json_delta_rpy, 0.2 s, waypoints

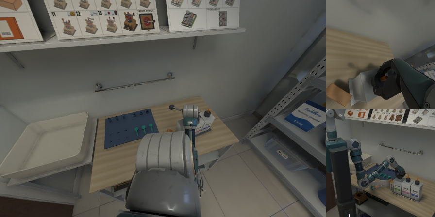R -52 -569 189, 0 1 -100, -29 -96 -1, 37, tips 16 20 124, 24 72 125, 6 72 125, -10 43 56, -22 42 50. Base. Head -84 45. Camera 57 -84 778, 7 -70 -71, -99 -10 0

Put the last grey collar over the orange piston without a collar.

{"arm": {"position": {"x": 0.2, "y": 2.1, "z": -3.5}, "rotation": {"roll": 0.4, "pitch": 0.6, "yaw": -28.5}, "grip": 0.23, "thumb": {"thumb_x": 2.9, "thumb_y": 19.1, "thumb_z": -4.0}, "index": {"index_x": -1.5, "index_y": -10.1, "index_z": -2.0}, "middle": {"middle_x": -0.2, "middle_y": -8.7, "middle_z": -2.1}, "ring": {"ring_x": -0.4, "ring_y": -0.5, "ring_z": -0.2}, "little": {"little_x": 0.5, "little_y": -0.4, "little_z": 0.3}}, "base": {"forward": 0.0, "left": 0.1, "turn_left": 0.0}}
